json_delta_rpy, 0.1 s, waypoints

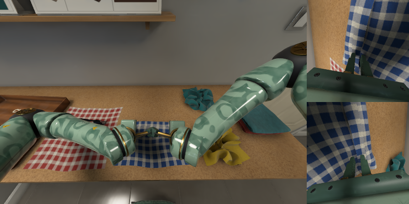R 412 -81 843, 57 2 -82, 82 -2 57, 16. L 417 88 844, 58 0 -82, -82 1 -58, 16. Base. Head 0 46. Camera 195 0 1264, 70 0 -72, 0 -100 0

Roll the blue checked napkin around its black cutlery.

{"right": {"position": {"x": 0.6, "y": -0.1, "z": 0.6}, "rotation": {"roll": 0.0, "pitch": 0.8, "yaw": 0.0}}, "left": {"position": {"x": 0.0, "y": 0.1, "z": 0.0}, "rotation": {"roll": 0.0, "pitch": 0.7, "yaw": 0.0}}, "base": {"forward": -0.6, "left": -0.8, "turn_left": 0.0}, "head": {"pan": 0.3, "tilt": -0.5}}
